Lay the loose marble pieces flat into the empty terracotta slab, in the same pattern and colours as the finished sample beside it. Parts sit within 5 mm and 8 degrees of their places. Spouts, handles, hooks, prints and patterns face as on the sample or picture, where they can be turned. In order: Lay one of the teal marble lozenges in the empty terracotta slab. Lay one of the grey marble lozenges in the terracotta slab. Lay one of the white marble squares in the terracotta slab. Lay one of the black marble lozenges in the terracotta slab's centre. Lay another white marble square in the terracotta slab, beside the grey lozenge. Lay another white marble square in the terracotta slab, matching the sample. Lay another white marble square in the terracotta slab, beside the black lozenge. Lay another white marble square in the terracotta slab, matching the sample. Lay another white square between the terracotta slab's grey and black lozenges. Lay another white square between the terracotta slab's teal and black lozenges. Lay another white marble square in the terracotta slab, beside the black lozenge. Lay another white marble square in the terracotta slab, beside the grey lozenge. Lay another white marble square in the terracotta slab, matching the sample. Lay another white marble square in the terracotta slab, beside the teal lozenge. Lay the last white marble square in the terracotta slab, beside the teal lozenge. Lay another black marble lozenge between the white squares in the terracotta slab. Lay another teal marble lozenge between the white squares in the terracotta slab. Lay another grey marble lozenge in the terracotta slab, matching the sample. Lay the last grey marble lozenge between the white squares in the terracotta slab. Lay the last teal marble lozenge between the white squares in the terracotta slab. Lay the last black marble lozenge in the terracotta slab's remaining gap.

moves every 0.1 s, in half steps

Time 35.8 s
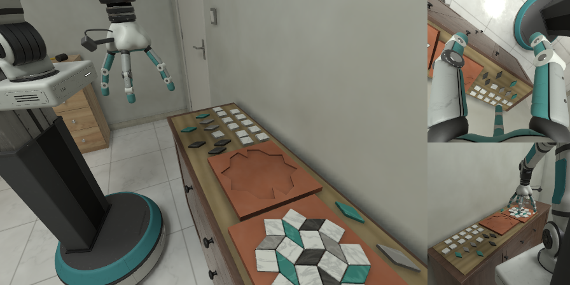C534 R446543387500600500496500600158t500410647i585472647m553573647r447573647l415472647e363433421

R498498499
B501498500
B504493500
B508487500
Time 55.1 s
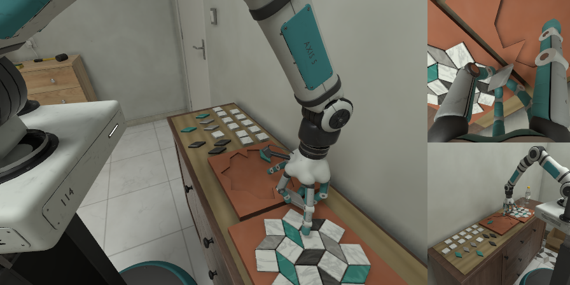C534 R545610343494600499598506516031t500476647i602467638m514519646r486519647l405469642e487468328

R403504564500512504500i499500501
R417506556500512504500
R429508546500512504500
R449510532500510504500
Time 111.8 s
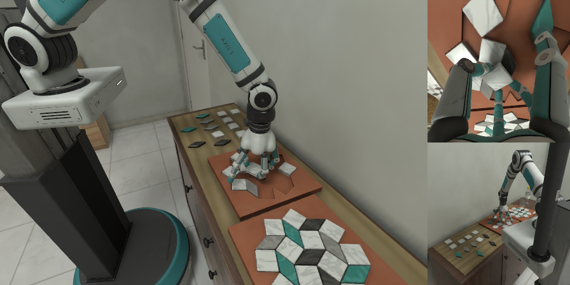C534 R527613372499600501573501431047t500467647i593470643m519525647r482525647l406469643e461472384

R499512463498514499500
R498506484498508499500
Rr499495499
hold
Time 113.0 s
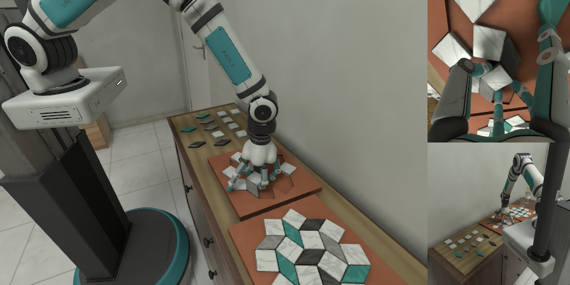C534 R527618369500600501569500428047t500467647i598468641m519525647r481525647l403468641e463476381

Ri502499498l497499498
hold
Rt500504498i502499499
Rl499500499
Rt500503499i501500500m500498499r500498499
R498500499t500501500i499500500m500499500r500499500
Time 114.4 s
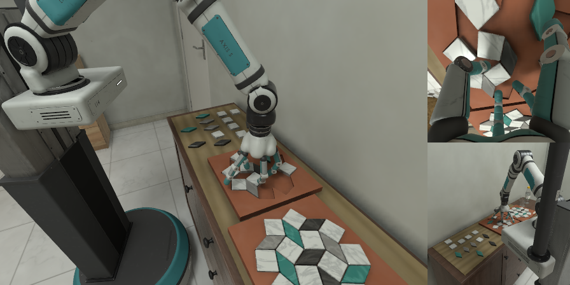C534 R526612372501600501568500427058t500463647i604466636m522530647r478530647l396466636e461472382

R492490555500508500500i508498494l491497493
R488496577500510500500i506498495l494498495
R485496595500510500500i504499496
R483498605500512500500l496499496
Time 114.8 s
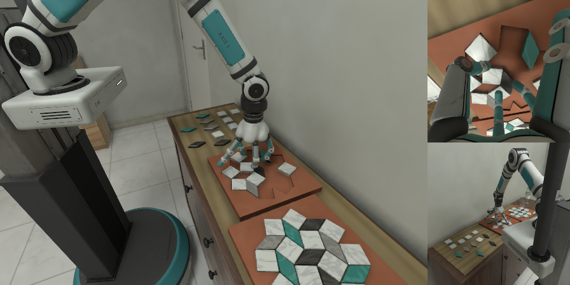C534 R524612390501600500562500422058t500463647i611464630m522530647r478530647l390464631e460469391

R485498608500512500500l497499497
R484498609500510500500i501500499
R484498609502510501500l497499497
R484498609502512501500
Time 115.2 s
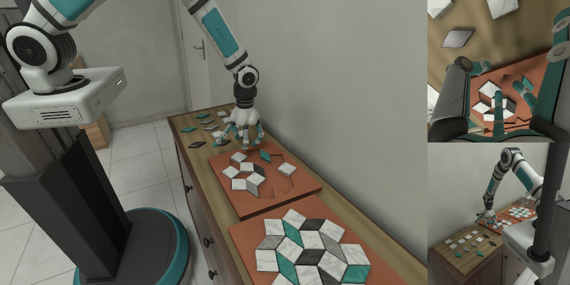C534 R521612415500600500555500417058t500463647i612464629m522530647r478530647l389464631e459468405

R484498609500512500500
R482502609500512500500
R482506609502512501500
R485508606503510499500
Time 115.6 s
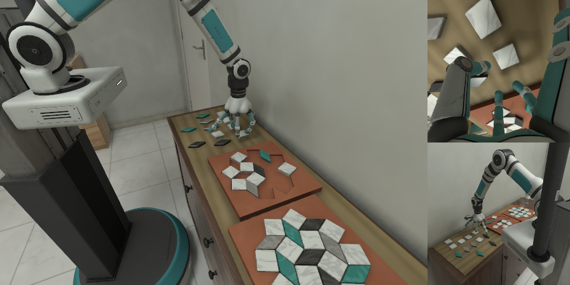C534 R518613440500600500547500412058t500463647i612464629m522530647r478530647l388464630e457470418

R485508601503510499500
R487510589502510501500
R489514573500510500500
R492518550500508500500
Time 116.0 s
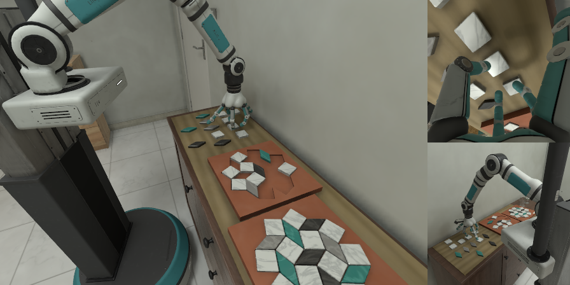C534 R516616459500600499540499408058t500463647i612464629m522530647r478530647l388464630e456475429

R493518529502506501500
R498510512
hold
R498498499
hold
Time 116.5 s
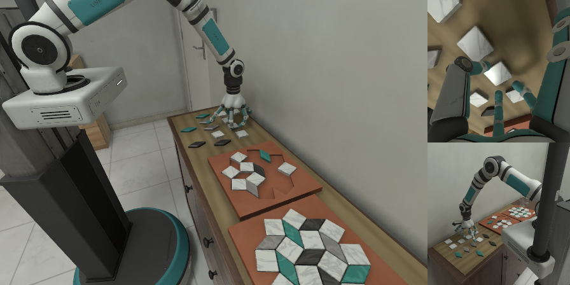C534 R515618462500600500538500408058t500463647i612464629m522530647r478530647l388464630e457478432

R499500497t500502500m499499500r501498500l499500499
R499516497t500505500m497496500r503496500
R498528499t500505500r503496500
R498520499t500505500m497496500r503496500
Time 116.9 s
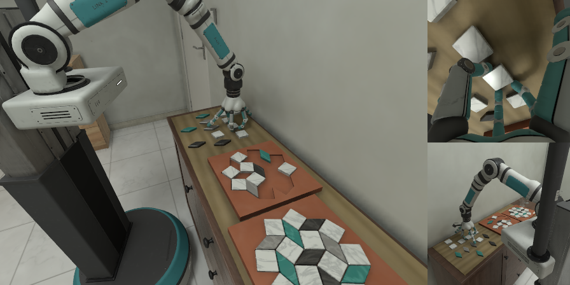C534 R515622462500600500538500408051t500467647i612464629m520527647r480528647l389464631e458480432

Rt500505500m497496500r503496500
Rt500502499m499498499r502498499
Rt500505497i499500502m497496498r503496498l501500500
Ri496501503l504501503
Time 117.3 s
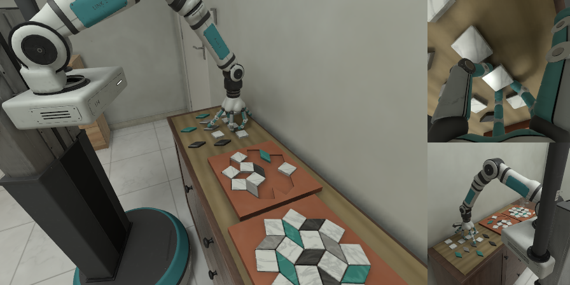C534 R515622462500600500538500408048t500468646i612464630m519526646r481526646l392465633e458481433

R498502499t500507498i494502505m497496499l505501504
Ri494502505r503496499l503501503
R496500499i494502505
R497494497t500506498i494502505m498495499l501501501
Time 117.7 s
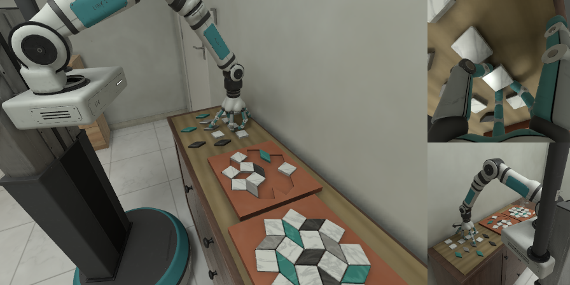C534 R515622462500600500538500408047t500469647i604466636m518526647r482526647l396466637e458481433

R498486495i494502504l502501501
R500472489501498498500i494502504r502495498
R503464480i493502504l502500501
R509462460500494500500i494502504m499495498l505501503
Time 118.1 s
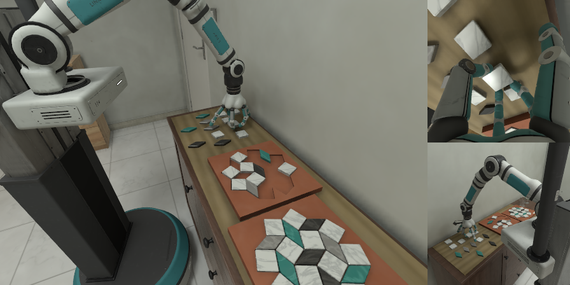C534 R516617459501600500540500408047t500469647i597469641m518526647r482526646l399467638e457477431

R515466437500490500500
R524470415500488500500
R528476397500486500500r501495499l504501502
R530482387500484500500
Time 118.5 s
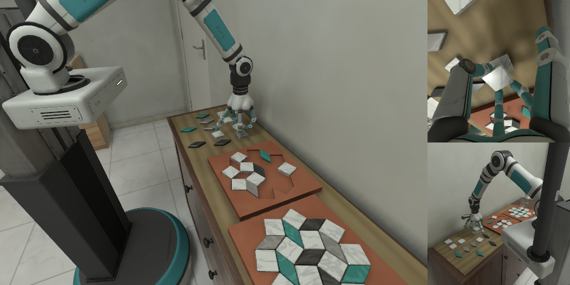C534 R522611439500600501549500413047t500468647i594469643m519526646r482526647l404469642e458471420

R530488381500484500500
R533492380498486499500i499500500l502501501
R533496380498486499500
R532502384500484500500
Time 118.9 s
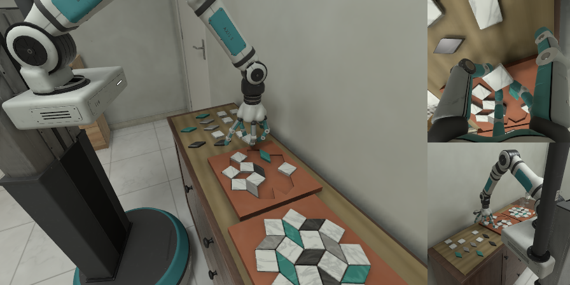C534 R529610413500600501559500419047t500468647i593470643m519526646r482526647l406469643e461471406

R530504387500484500500
R525506400498486499500
R521508418498488499500
R513510443498490499500
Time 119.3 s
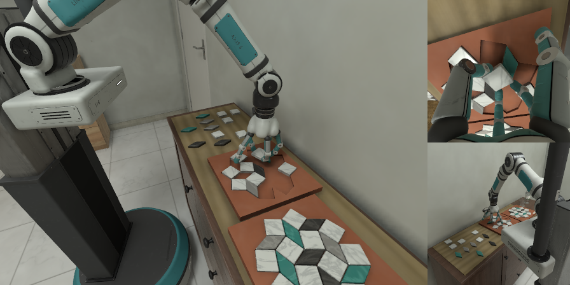C534 R535612392500600500567500426047t500468647i593470643m519526646r482526647l406470643e464475395

R507512464500492500500
R504506484
R500500494
R498498499498500499500
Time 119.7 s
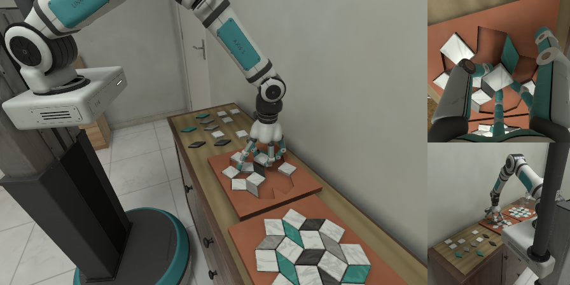C534 R536614389500600501569500428047t500468647i593470643m519526646r482526647l406470643e465477392

Rm500494498r500495498
hold
hold
R497502497499502502500t500506498i502500499m500496499r500496499l499500500
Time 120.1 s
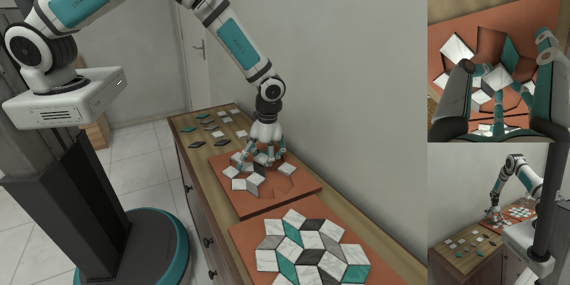C534 R536614389500600500569500428047t500468647i593470643m519525646r482526646l406470643e465477392

R497508497t500505498i503499499l498499499
R499514497499502502500i504499498m500497499r499497499l497499498
R499516497i503499498l497499498
R498514499i503499498l497499498
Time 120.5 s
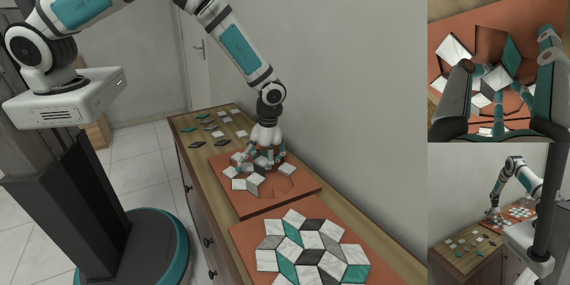C534 R535618389498600499568500427048t500468647i597469641m519525646r481526646l403469641e466480392

R498508499i503499498r499497500l497499498
R498502499m500497500l497499498
hold
Ri502499499
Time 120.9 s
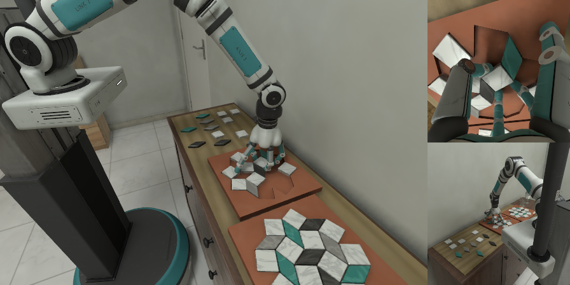C534 R535619389499600499568500427048t500468647i599468639m519526647r481526647l400468639e467481392

Rl499500499
Rt500503499m500497499r500498499
R498500499t500501500i499500500m500499500r500499500
Rt500499500i498501501m500501500r499500500l500500501
Rm501501500r499501500
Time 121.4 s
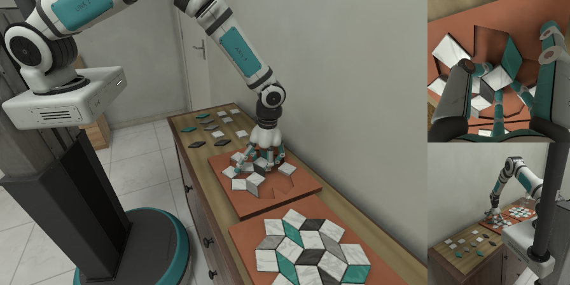C534 R535619389499600499568500427049t500467647i600467639m519526647r481526647l399467638e467481392

R499496497r499501500l501500501
R499486497t500499500m502502500r499501500l499500499
R498474499t500497500m502503500r498503500l501500500
R493468506t500496500i502499499m503504500r498503500l499500499
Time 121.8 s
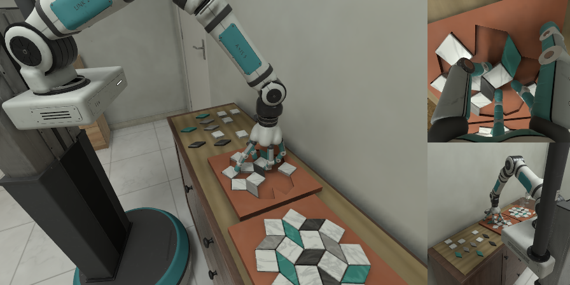C534 R535616389499600499568500427053t500465647i599468639m520528647r480528647l400467639e466479392

R489470513500502500500i507498495l494498495
R479478528500504500500i510497493m501501500l491497493
R465490547500506500500i509497493l492497494
R452496565501508498500i506498495l493498495
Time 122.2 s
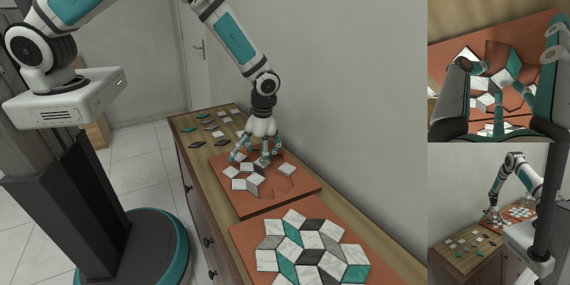C534 R531612396499600499566500425059t500462647i609465632m522530647r478530647l392465633e463474396

R443498577501510498500i503499497l495498496
R437498585500510500500i504499496
R434498588500510500500
R433502590502510501500
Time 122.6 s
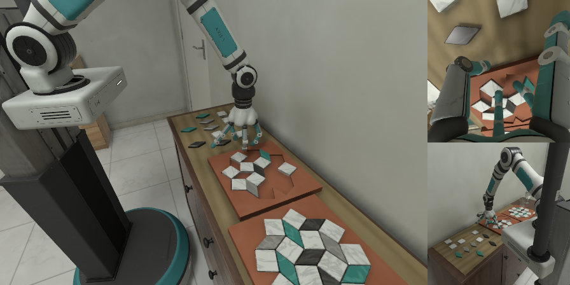C534 R518612414500600499560499420059t500462647i610465632m522530647r478530647l387463629e458467406

R433506590502510501500
R435508586503510499500
R438510583503510499500
R446512574502510501500
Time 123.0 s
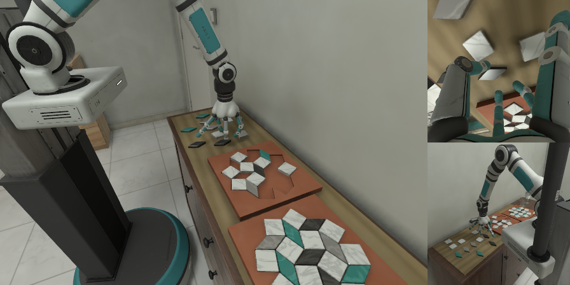C534 R504614435500600500553500415059t500462647i610465632m522530647r478530647l387463629e453464418

R456514560500510500500
R467518541500508500500
R478518524502504501500
R490510509
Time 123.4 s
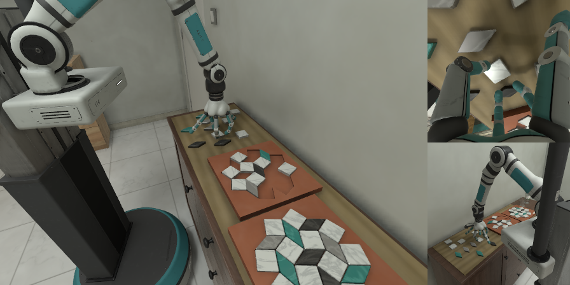C534 R497617445500600499549499413059t500462647i610465632m522530647r478530647l387463629e452466425

hold
R498498499
hold
R498500499t500503500i503499497m498498500r501498500
R500516500500502500500t500506500m496496500r503495500
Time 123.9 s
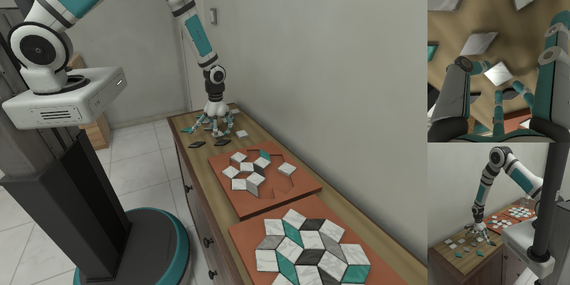C534 R496619446500600500548500413058t500463647i610465632m522530647r478530647l387463629e452466425

R500528500t500506500m497496500
R500520500t500506500m497495500r504495500
Rt500501500m497495500r501500500
R499502497t500504499i502499498m499497499r502497499
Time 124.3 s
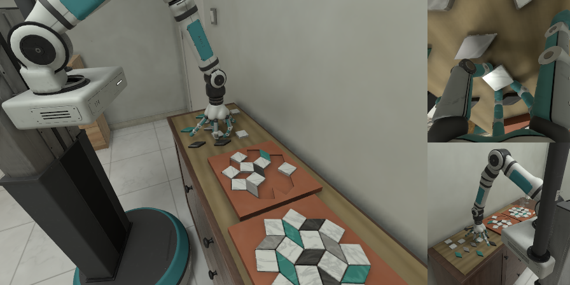C534 R497622446500600500548500412049t500468647i611464631m519527647r481526647l387463629e454469426

Rt500507497i499500501m498495498r503495498l504501503
Ri496501503l506502506
Rt500508497i494502505m497495498r503495498l507503506
R497496497i495502504l505502504
